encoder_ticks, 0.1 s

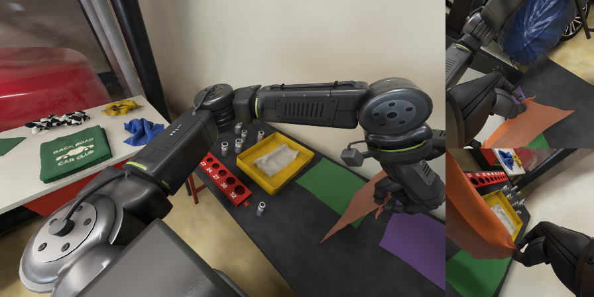R joints 103 44 -95 76 115 -60 -51, 627 -186 299, 25 -6 -97, 26 97 1, 0, tips 12 33 104, 14 47 105, 5 37 55, -9 35 48, -19 34 44. L joints 96 13 -76 98 101 -66 -22, 417 -129 320, 17 -5 -98, 26 97 0, 0, tips 12 -34 103, 14 -45 104, 5 -38 53, -9 -36 47, -18 -35 43. Torso joints 676. Base. Head 36 44. Camera 120 46 601, 58 43 -69, 59 -81 0
3217,2543,972,2910,3359,1366,1463,0,12,33,104,14,47,105,5,37,55,-9,35,48,-19,34,44,3135,2195,1180,3158,3199,1301,1793,0,12,-34,103,14,-45,104,5,-38,53,-9,-36,47,-18,-35,43,676,0,0,2048,2460,2544

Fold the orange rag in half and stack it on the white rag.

3215,2531,971,2898,3358,1365,1464,0,13,39,102,15,41,103,5,37,55,-9,35,48,-18,34,44,3131,2203,1182,3158,3203,1301,1784,0,14,-45,99,16,-34,99,5,-38,53,-9,-36,47,-18,-35,43,676,13,16,2048,2460,2544
